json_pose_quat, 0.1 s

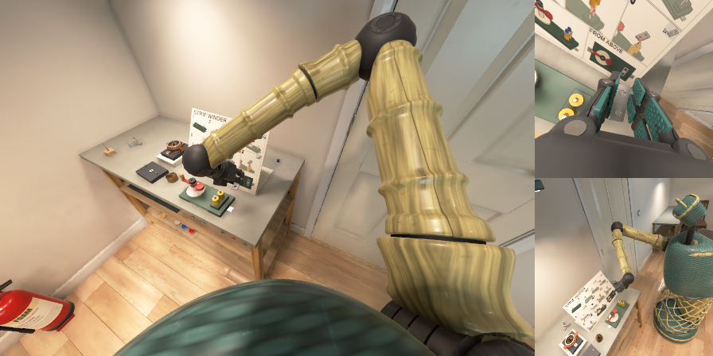R 632 4 144, 47 -36 -81, -42 -89 15, 23. Base. Camera 130 -16 635, 69 -14 -71, -20 -98 0
{"arm": {"position": [0.632, 0.004, 0.144], "rotation": [0.137, 0.933, -0.187, 0.277], "gripper": 0.023}, "base": [0.000, 0.000, 0.000]}

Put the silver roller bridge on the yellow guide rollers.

{"arm": {"position": [0.634, 0.055, 0.134], "rotation": [0.157, 0.916, -0.256, 0.266], "gripper": 0.011}}
